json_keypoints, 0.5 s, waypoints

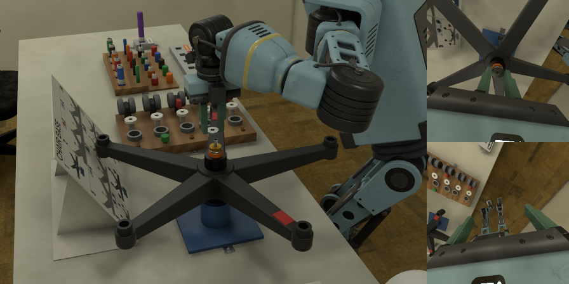R 401 -159 455, 0 0 -100, 0 -100 0, 110. L 208 510 229, 0 0 -100, -66 -75 0, 26. Base. Camera -319 1386 803, 44 -73 -52, -86 -51 0
{"right": {"points": [401.1, -158.8, 574.9, 401.3, -93.8, 454.9, 401.4, -223.8, 454.8]}, "left": {"points": [209.0, 510.1, 348.6, 193.1, 492.7, 228.7, 223.9, 527.4, 228.6]}, "base": [0.0, 0.0, 0.000]}

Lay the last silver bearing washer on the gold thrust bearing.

{"right": {"points": [401.7, -158.7, 574.5, 401.8, -93.8, 454.5, 401.8, -223.8, 454.6]}, "left": {"points": [203.9, 513.2, 349.1, 191.5, 500.3, 229.2, 214.5, 526.3, 229.1]}, "base": [0.1, -0.2, 0.000]}
